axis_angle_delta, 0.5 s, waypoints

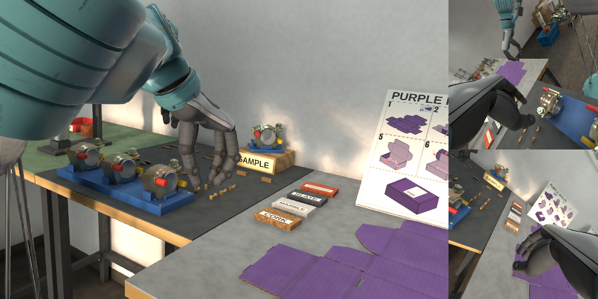R 396 -179 147, 1 0 -100, 98 18 1, 16, tips 15 31 124, 21 62 125, 4 63 125. L 430 116 178, 0 0 -100, -11 99 0, 15, tips 15 -25 124, 15 -68 125, 6 -43 74. Base. Camera 181 -684 335, 42 87 -25, 90 -42 6

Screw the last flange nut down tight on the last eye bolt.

done
